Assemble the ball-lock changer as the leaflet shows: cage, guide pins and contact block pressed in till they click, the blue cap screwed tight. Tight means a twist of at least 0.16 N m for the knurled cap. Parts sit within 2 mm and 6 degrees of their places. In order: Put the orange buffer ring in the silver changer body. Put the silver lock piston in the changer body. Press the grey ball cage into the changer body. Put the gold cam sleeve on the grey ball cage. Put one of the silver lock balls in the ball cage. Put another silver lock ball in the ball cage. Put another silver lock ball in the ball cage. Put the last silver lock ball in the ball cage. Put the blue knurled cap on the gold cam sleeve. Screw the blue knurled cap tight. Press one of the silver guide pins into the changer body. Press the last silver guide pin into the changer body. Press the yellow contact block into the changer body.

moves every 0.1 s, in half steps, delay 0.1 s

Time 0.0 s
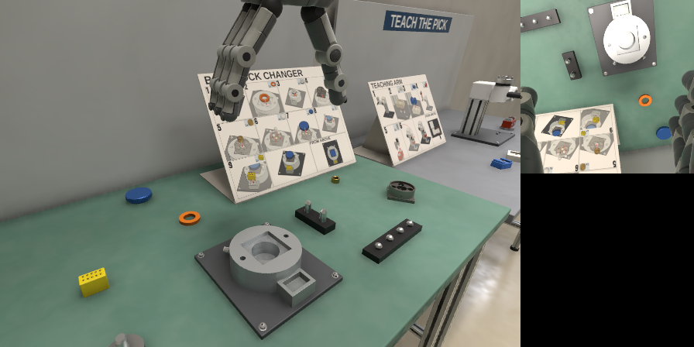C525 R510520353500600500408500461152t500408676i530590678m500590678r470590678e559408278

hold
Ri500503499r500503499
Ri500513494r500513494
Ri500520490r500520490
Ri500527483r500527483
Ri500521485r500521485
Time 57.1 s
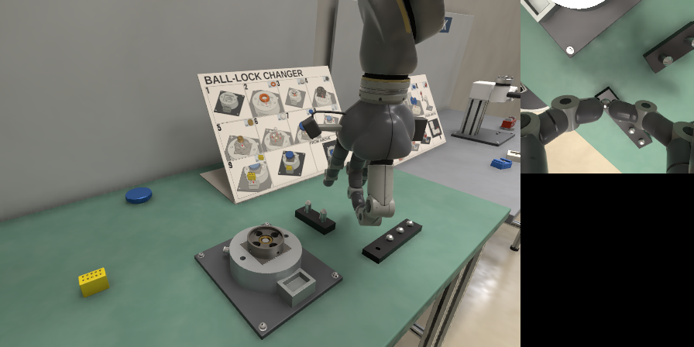C525 R539563347500600501503499600005t500483658i530608670m500512660r470609670e547416285

R392502489i500497502r500499500
R395502489i500495503r500498501
R400508489r500497502
R412516491
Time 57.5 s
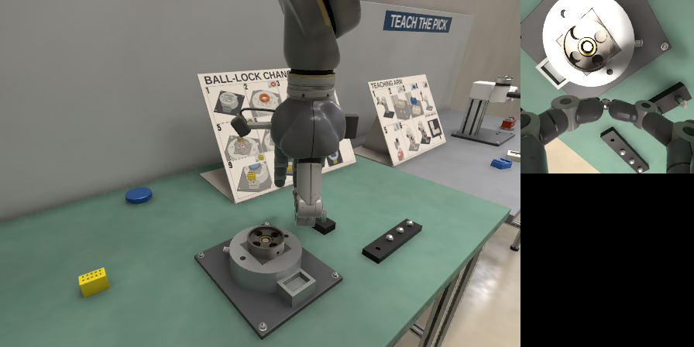C525 R515562344500600500503500600005t500483658i530606672m500512660r470604672e536419282

R442528494
R473532497i500498501r500500499
R494520500
R500506500r500499500
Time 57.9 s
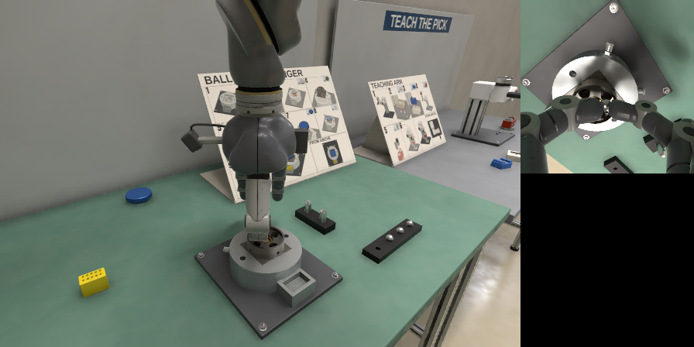C525 R502568343501600500503500600005t500483658i530603673m500512660r470601674e528425282

Ri500498501r500495502
hold
R501500501t500504498m500493497r500497501
Rt500501499i500501500m500498499r500502499
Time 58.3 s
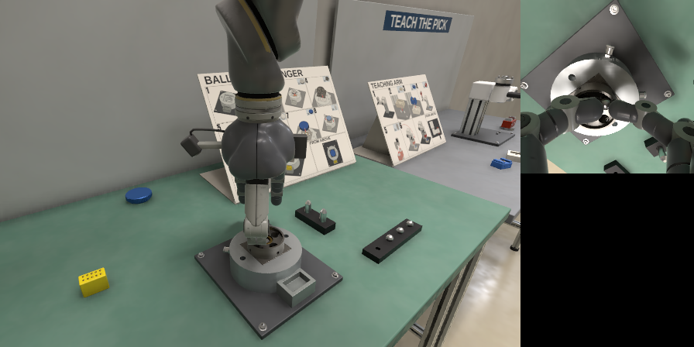C525 R501568343500600500503500600005t500483658i530601674m500512660r470597675e528425282

Rt500499500m500501500r500504498
Rt500498500m500502500
Rt500496500m500504500
Rt500495500i500508495m500507500r500510495
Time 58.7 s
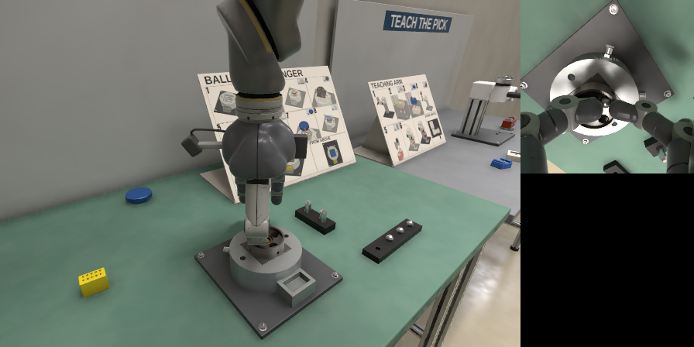C525 R502568343500600500503500600006t500483658i530602674m500512661r470600674e528425283

Rt500497500i500513491r500517490
Rr500517488
Ri500514489r500512491
Ri500511491r500509493
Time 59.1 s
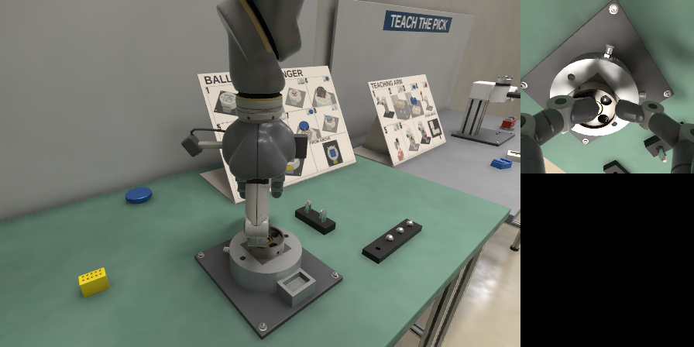C525 R502568343500600500503500600016t500479658i530612667m500519661r470615665e528425283

Ri500509493r500506495
hold
hold
Rt500500499i500501499r500501499
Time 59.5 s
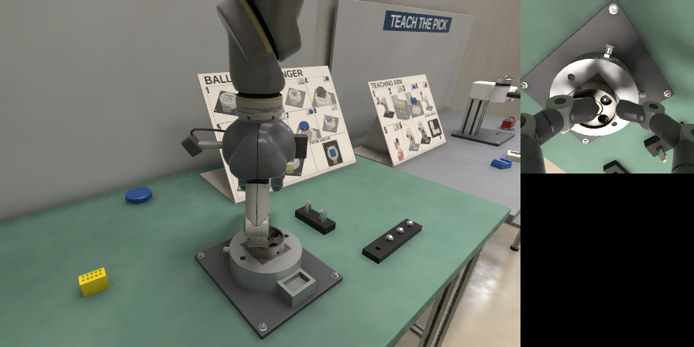C525 R502568343500600500503500600017t500479658i530624658m500519661r470624658e528425283

R503498500
R511488502
R527478505
R557482511
R586490515
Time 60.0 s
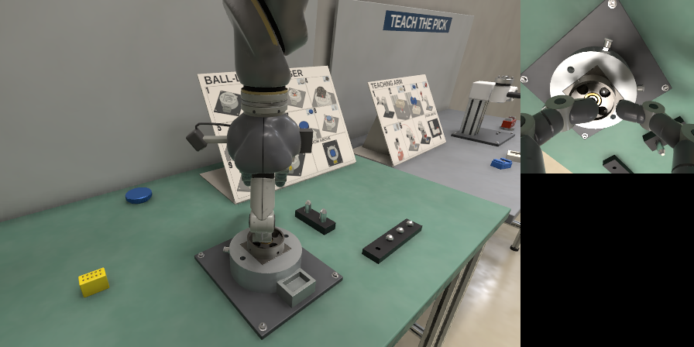C525 R504566343500600501503499600017t500479658i530625657m500519661r470624657e530423282

R599496518
R603498519
R605500521
R606500519
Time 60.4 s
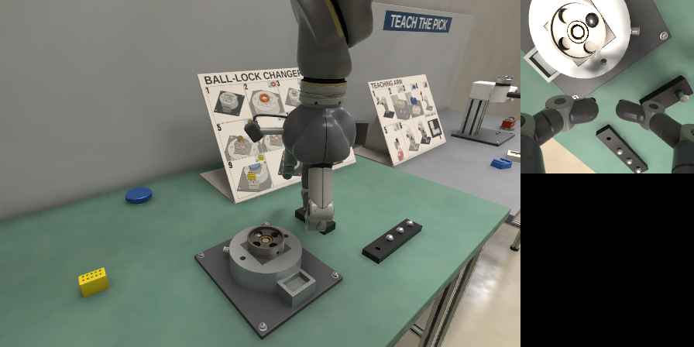C525 R525565347500600501503499600017t500479658i530625657m500519661r470624657e540420286

R606502519
R603506519
R592522517
R577536515
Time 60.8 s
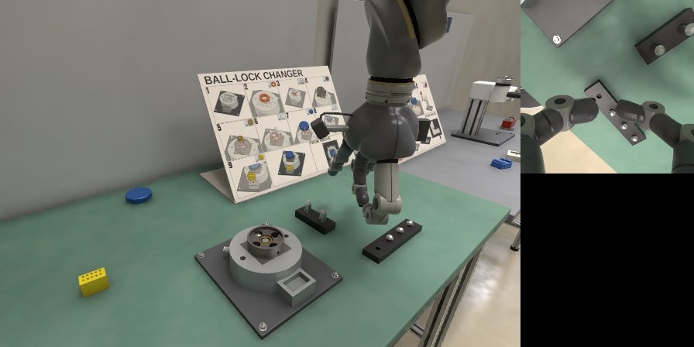C525 R549565352500600500503500600017t500479658i530625657m500519661r470624657e552418291

R547540510
R521538503
R504522501
R500506500
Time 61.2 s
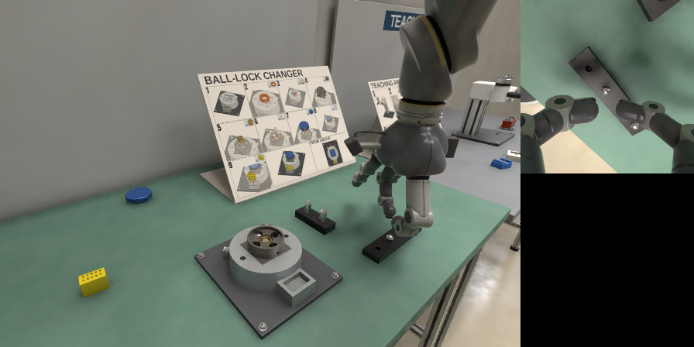C525 R560574354500600500503500600017t500479658i530625657m500519661r470624657e557423299

hold
hold
R499514499
R499528499
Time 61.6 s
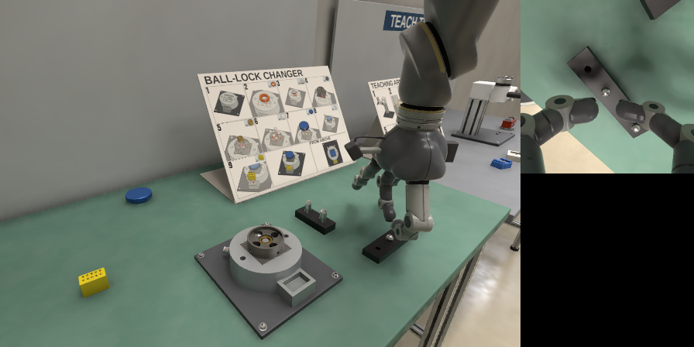C525 R560574354500600500503500600017t500479658i530625657m500519661r470624657e556423299

R500528500
R500522500
R500512500
R500508500
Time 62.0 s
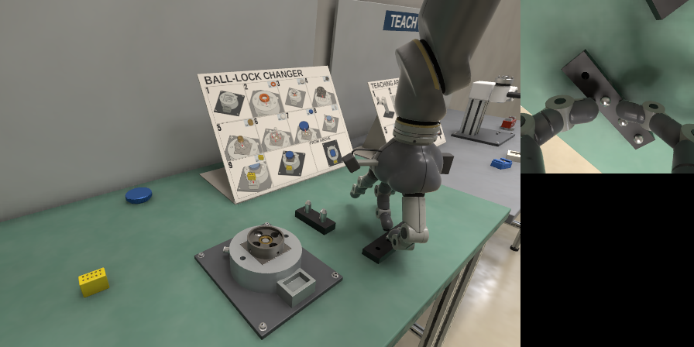C525 R560580354500600500503500600017t500479658i530625657m500519661r470624657e556427303

hold
hold
hold
Rt500505500m500494499
hold
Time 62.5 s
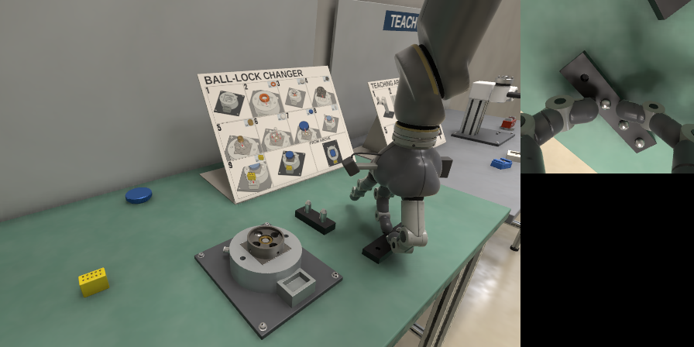C525 R560581354500600500503500600017t500479658i530625657m500519661r470624657e556427303

hold
Rt500504500m500495500
Rm500495500
Rt500504500m500495500
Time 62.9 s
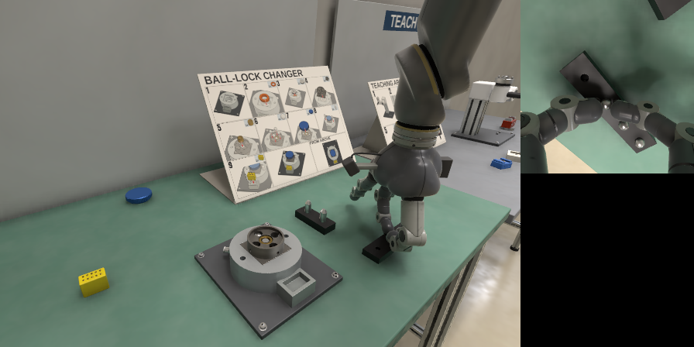C525 R560581354500600500503500600006t500483658i530625657m500513660r470624657e556427303

Rt500500499i500499501m500498499
Rt500502498i500495504m500495497r500495504
Rt500504497i500493506m500493495r500493506
Ri500493506r500492506
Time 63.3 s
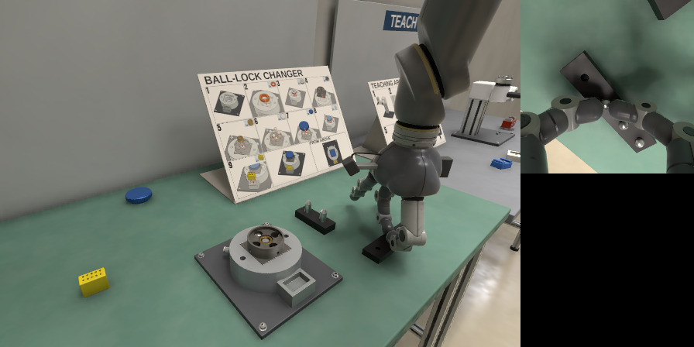C525 R560581354500600500503500600005t500483658i530623658m500512661r470623658e556427303

R500488500t500506497i500492506m500492496r500492506
R499470499i500492506r500492506
R490448496i500492506r500492505
R477428493i500492505r500492505
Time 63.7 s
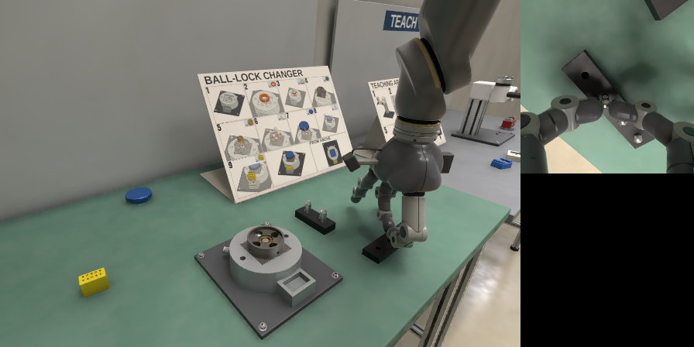C525 R560578354500600500503500600005t500483658i530614666m500512660r470613666e556425301

R454428486i500492505r500492505
R426444477i500494504r500492505
R409468473i500493504r500492505e453486456
R401488473i500496502r500492504
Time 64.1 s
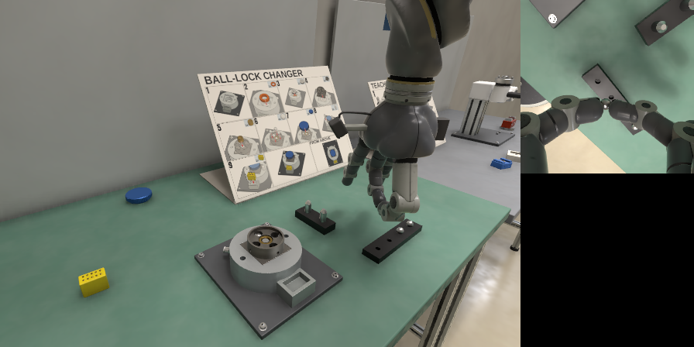C525 R550564351500600501503499600005t500484658i530605672m500512660r470604672e553417289

R399498472
R398500471i500498501
R399500469
R398502471
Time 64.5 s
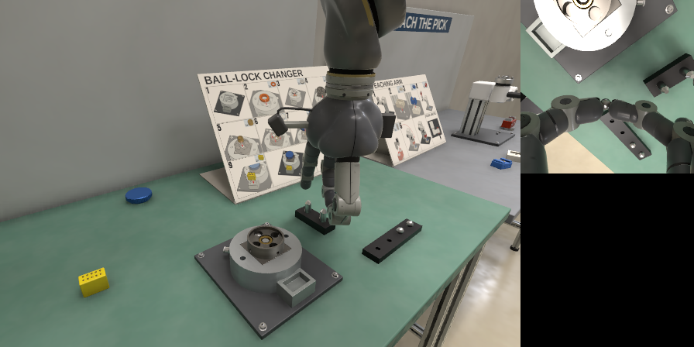C525 R527562345500600500503500600005t500484658i530600674m500512660r470596676e542417283

R403506473
R411512474
R431522479
R461532490
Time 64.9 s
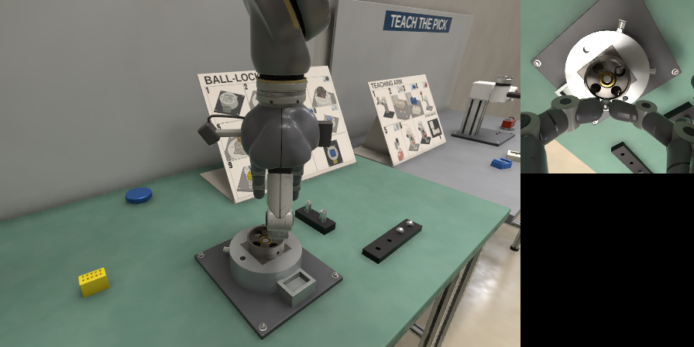C525 R506563338500600500503500600005t500484658i530599675m500512660r470596676e532420278

R487528497
hold
R500500500
hold
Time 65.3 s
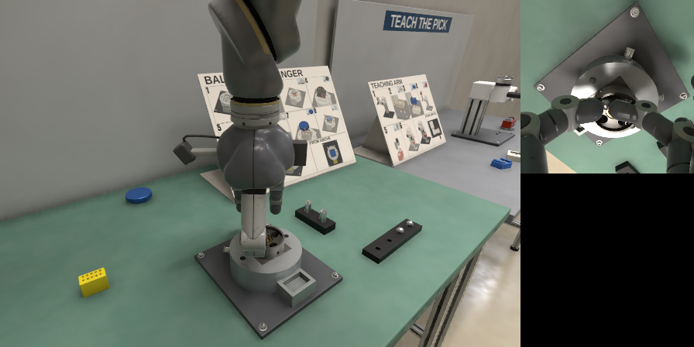C525 R501569337500600500503500600005t500484658i530599675m500512660r470596676e528423279

hold
R501500501t500503499m500496498
Rt500499500m500499500
Rt500498500m500502500
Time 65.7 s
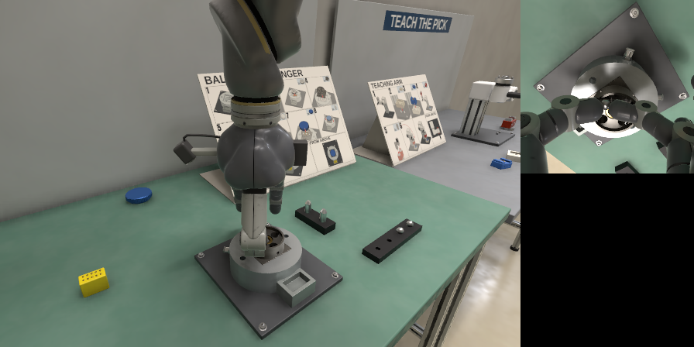C525 R501568337500600500503500600005t500484658i530599675m500512660r470596676e528423279

Rt500497500m500503500
Rt500494500i500505497m500507500r500505497
Rt500496500i500515491m500506500r500516491
Ri500519487r500520488
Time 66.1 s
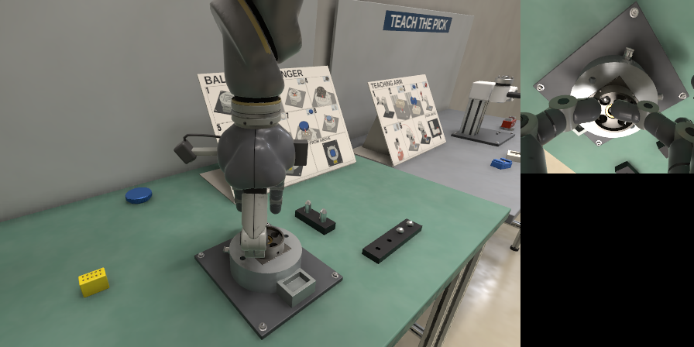C525 R501568337500600500503500600011t500481659i530600675m500515661r470597675e528423279

Ri500515490r500519487
Ri500512491r500513490
Ri500507494r500509493
Rt500501500i500504496
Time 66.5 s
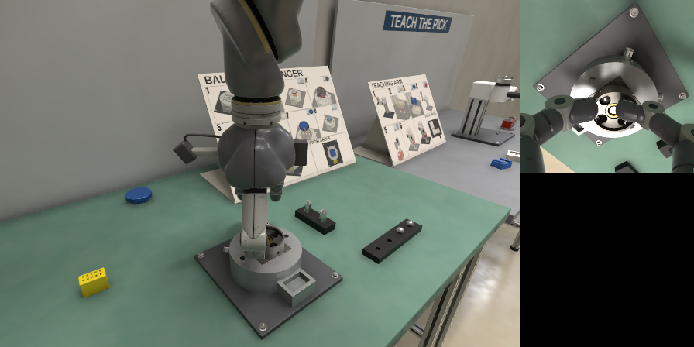C525 R501568337500600500503500600017t500478658i530620661m500519661r470619661e528423279

Ri500503497r500503498
Ri500503497
hold
R506494502
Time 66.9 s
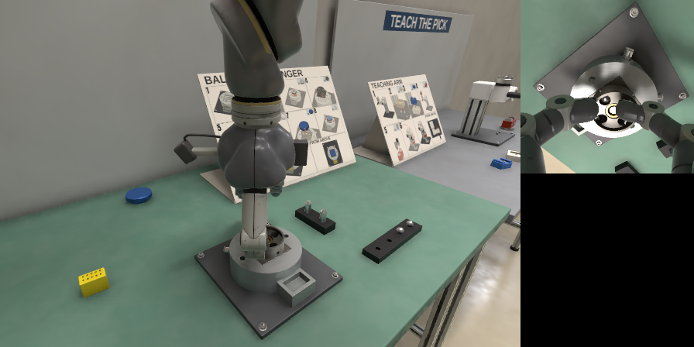C525 R501568337500600500503500600016t500479658i530620661m500519661r470625657e528423279

R517482505i500503497
R539478513
R568486523i500503497
R588494530i500503497
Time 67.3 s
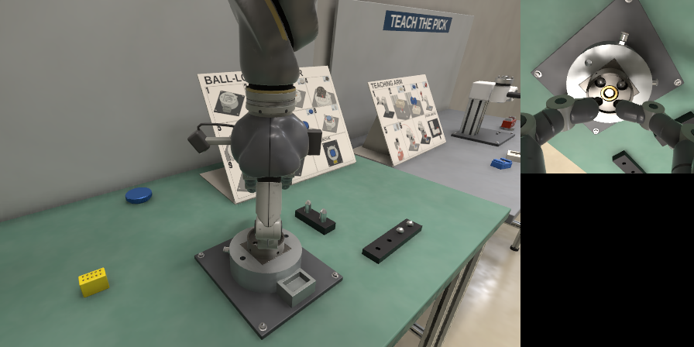C525 R507565339500600501503499600016t500479658i530618663m500519661r470625657e531421279

R598498534i500503497
R600500532i500503497
R598500534i500504496
R600500535
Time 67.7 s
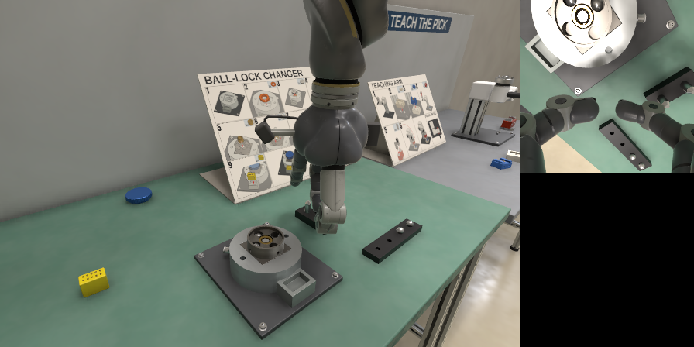C525 R528565346500600500503500600016t500479658i530616665m500519661r470625657e541419285

R601500534i500506495
R601500534
R598502534
R593514531i500505496
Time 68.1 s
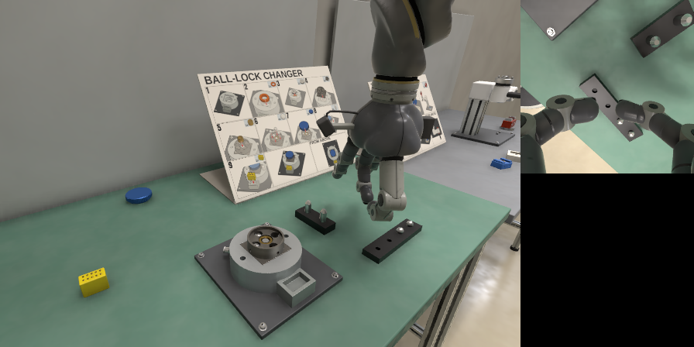C525 R551565354500600500503500600016t500479658i530617663m500519661r470625657e552418291

R582530528i500505496e528522538
R561538522i500505496
R530540511i500504496
R510532504i500503497
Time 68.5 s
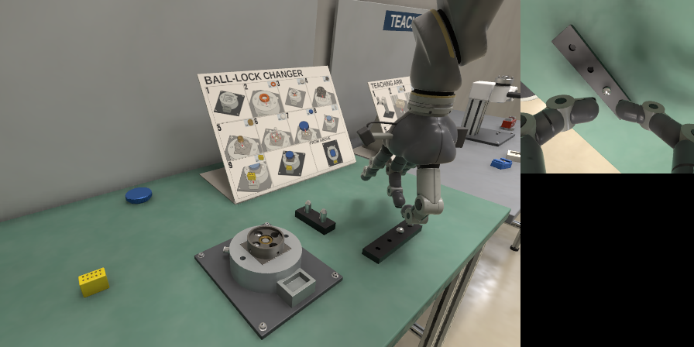C525 R567572360500600500503500600016t500479658i530622659m500519661r470625657e559423300

R501514501
hold
hold
hold
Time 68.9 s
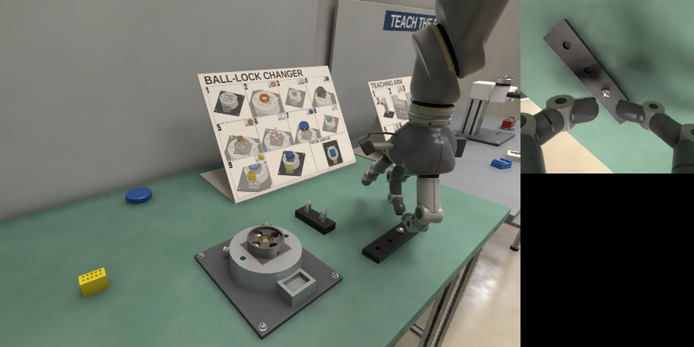C525 R567575360500600500503500600016t500479658i530624657m500519661r470625657e559425303

R500514500
R499526499
R499526499
R499522499500502500500
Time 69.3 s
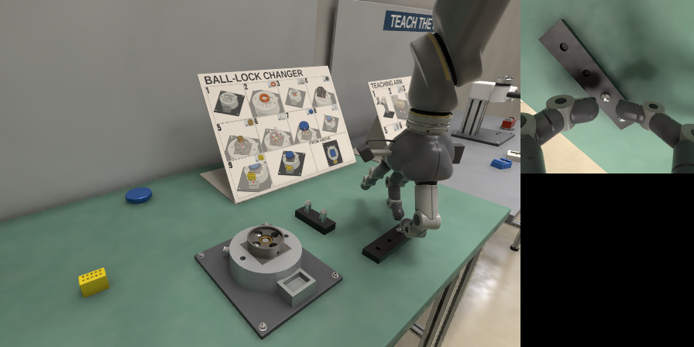C525 R567578360500600500503500600016t500479658i530625657m500519661r470625657e559427304

R500514500
R501508501
hold
R501500499
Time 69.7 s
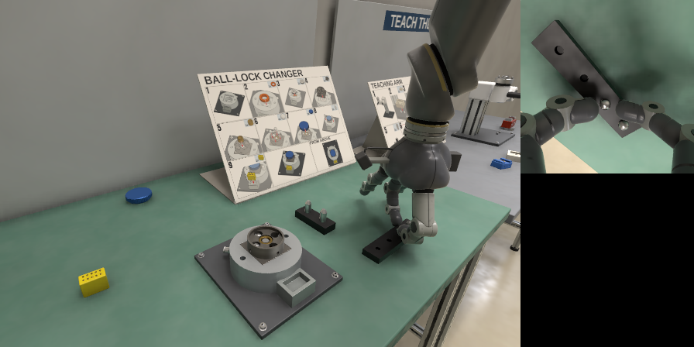C525 R567581360500600500504500600016t500479658i530625657m500519661r470625657e559429306

hold
hold
Rt500504500m500495500
Rt500505500m500494500
Rt500505500
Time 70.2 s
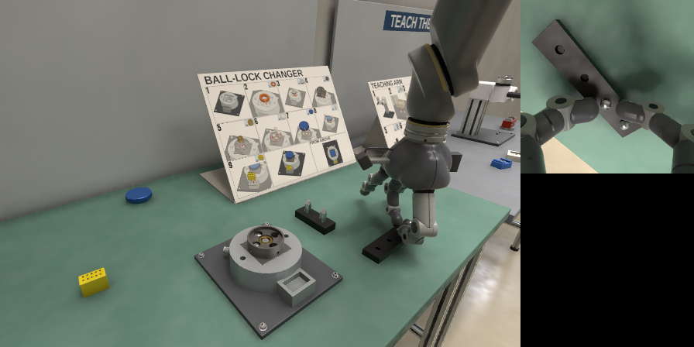C525 R567581360500600500504500600015t500480658i530625657m500518661r470625657e559429306

Rt500504499m500494499
Rt500504499m500494499
Rt500499500m500498500
Rt500501498i500499501m500497498
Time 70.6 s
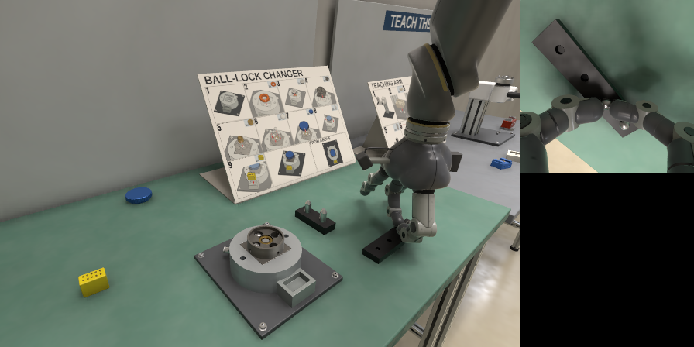C525 R567581360500600500504500600005t500484659i530625657m500512661r470625657e559429306

Rt500503497i500494505m500494496r500496503
R500496500t500505497i500493506m500493495r500492507
R499480499i500492506r500493506
R494460498500498500500t500506497i500492506m500492496r500492506
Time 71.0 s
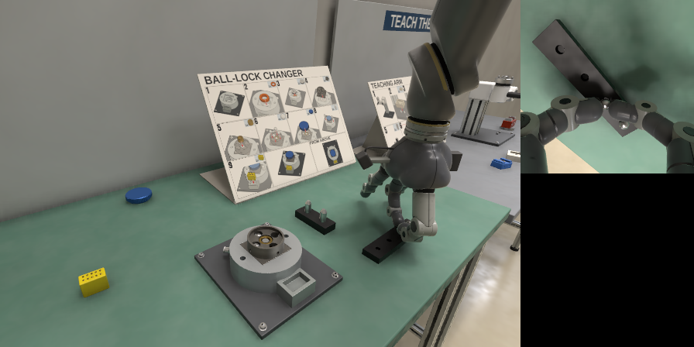C525 R567580360500600500504500600005t500483658i530619662m500512660r470620661e559429306

R480440493500496500500i500492506r500492506
R458432484500494500500i500492505r500492506
R435446474500494500500i500492505r500492505
R414466467499494499500i500492505r500495503
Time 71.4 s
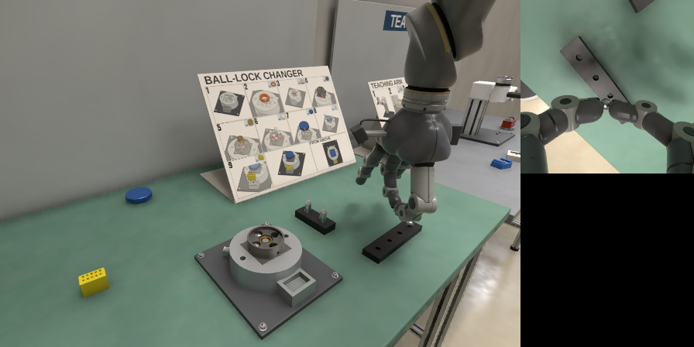C525 R561567357500600501500499600005t500483658i530609669m500512660r470611668e558421297

R404486463499492499500i500492505
R401498461500490500500i500492505r500496502
R403500462500490500500
R403500462499492501500i500496502r500495503
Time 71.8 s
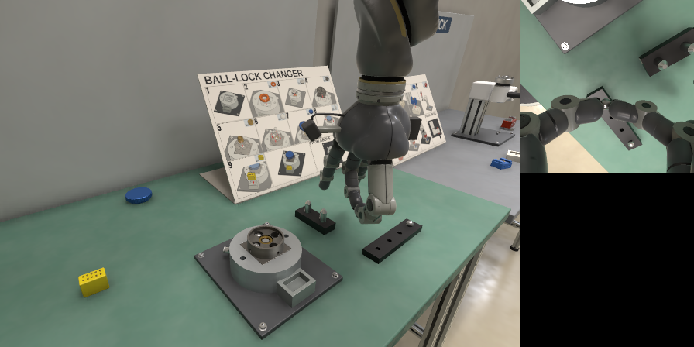C525 R539564349500600501494499600005t500484658i530600674m500512660r470604672e549417288

R400500462499492501500i500499500r500495502
R403502462500492500500
R409504464500494500500i500499500r500497501
R419506468499494501500i500497501r500496502
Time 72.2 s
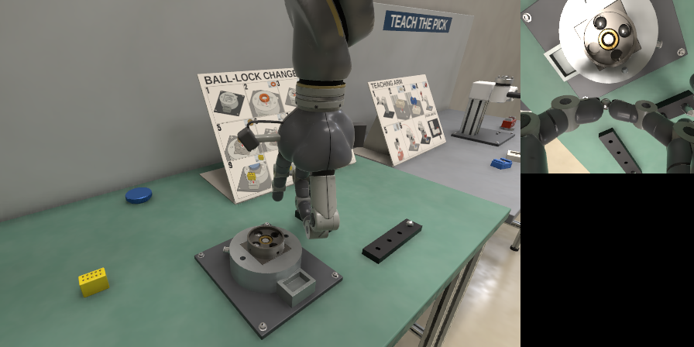C525 R518565340500600501488499599005t500484658i530598675m500512660r470598675e540418282

R446516479
R472522489
R487516497
hold
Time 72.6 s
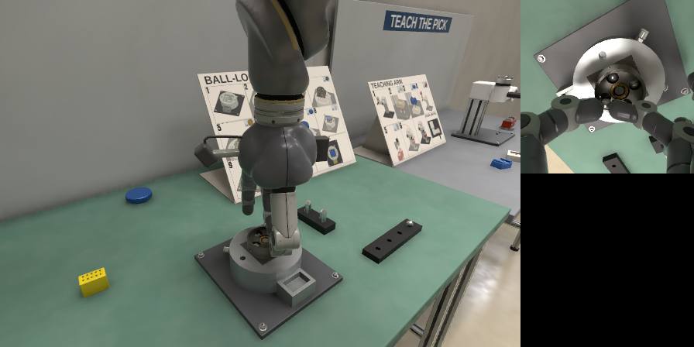C525 R507568336500600500486500599005t500484658i530595676m500512660r470595676e533421281

hold
hold
hold
hold
R500500500501500499500t500503499m500496498
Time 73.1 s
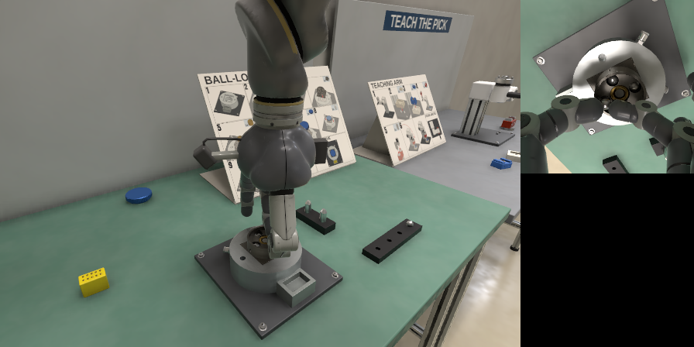C525 R507568336500600500486500599005t500484658i530595676m500512660r470595676e533421281

Rt500501500m500499500
Rt500498500m500502500
Rt500497500m500503500
Rt500495500i500502499m500505500r500502499
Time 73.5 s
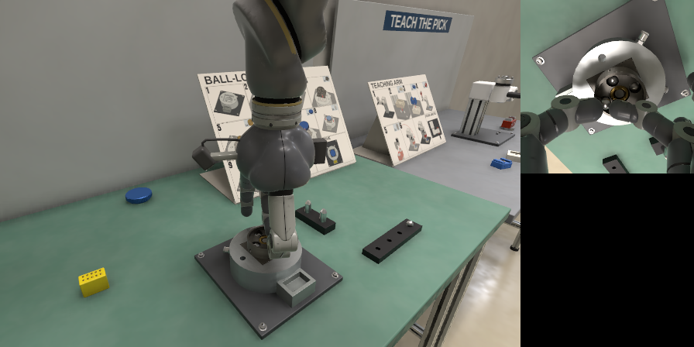C525 R507568336500600501486499599006t500483658i530595676m500512661r470595676e532421281

Ri500515492m500506500r500515492
Ri500520489r500522487
Rt500499499i500520488r500522486
Ri500515489r500514489
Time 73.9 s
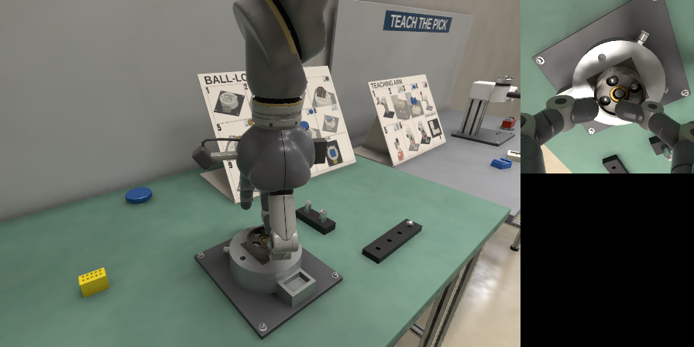C525 R507568336500600501486499599016t500479658i530611668m500518661r470612667e532421281

Ri500510492r500508493
Rr500504496
Ri500505496r500505496
Rr500508493
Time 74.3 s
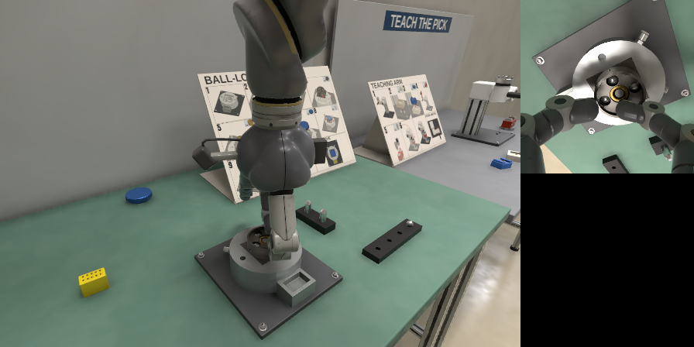C525 R507568336500600501486499599017t500479657i530623659m500519661r470619662e532421281

Rr500505496
R506492502i500502498r500503497
R516482506500498500500
R536480513500496500500
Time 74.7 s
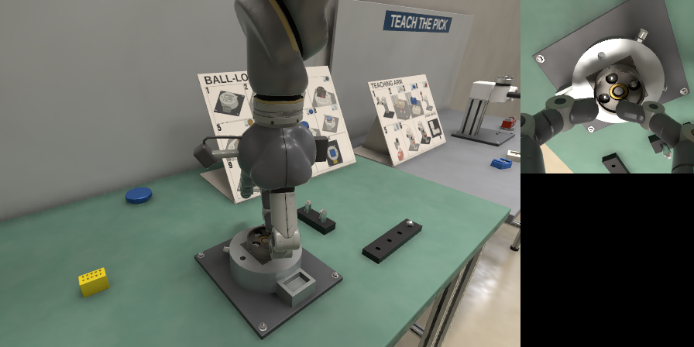C525 R508567336500600501486499599017t500479657i530623659m500519661r470624658e533421281

R561486525500494500500
R579492535499492501500
R590498540499488501500
R593500540500486500500
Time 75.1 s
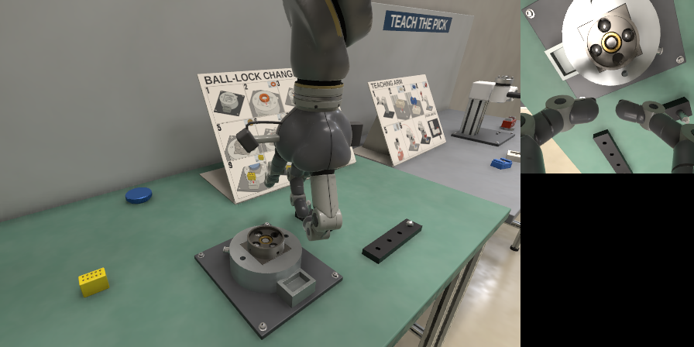C525 R522564343500600500480499598017t500479657i530623659m500519661r470625657e541418283

R593500540499486499500
R593500540499486499500
R595500541501486499500
R593500540501486499500e540504525
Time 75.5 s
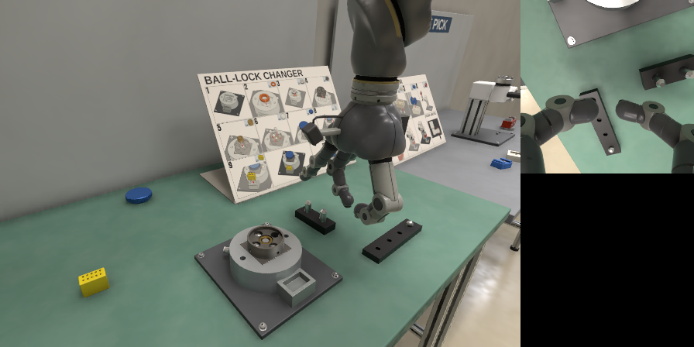C525 R543565352500600500469500595017t500479657i530623659m500519661r470625657e552418290

R592500538500486500500e541508526
R590506540500488500500
R590518540500488500500
R577536534501488499500
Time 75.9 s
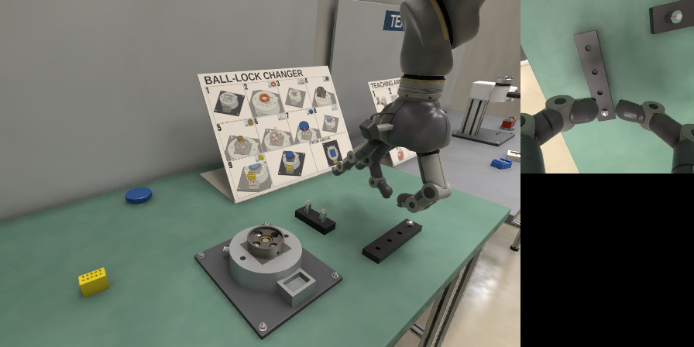C525 R564566361500600500459500591017t500479657i530623659m500519661r470625657e562420297

R555558522501492499500
R531560514500494500500
R512550505
R503534503503498500500i500503497
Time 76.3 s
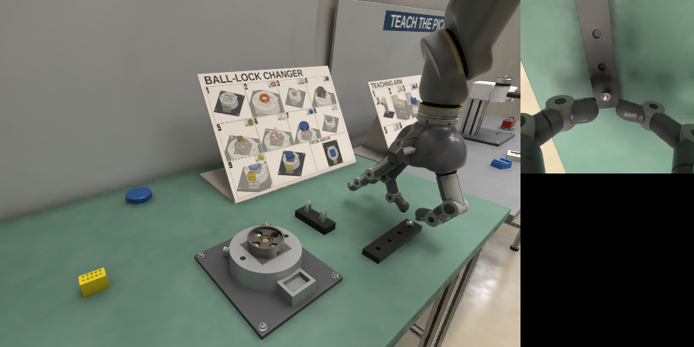C525 R574577365500600499453501588017t500479657i530623659m500519661r470625657e569428307

R499518499
hold
hold
R500500500
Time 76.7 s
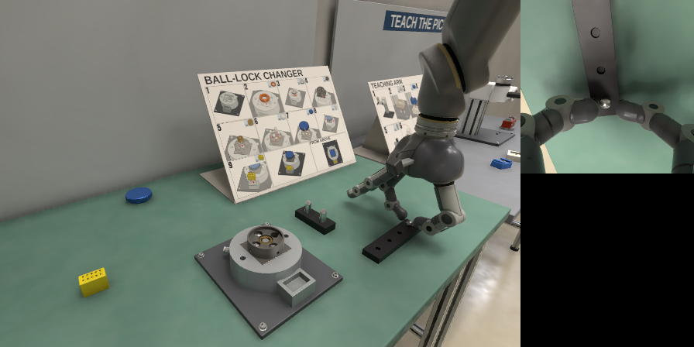C525 R574581365500600500453500588017t500479657i530622659m500519661r470625657e569430309

hold
hold
Rt500505500i500502498m500494499
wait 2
Rt500504500m500495500
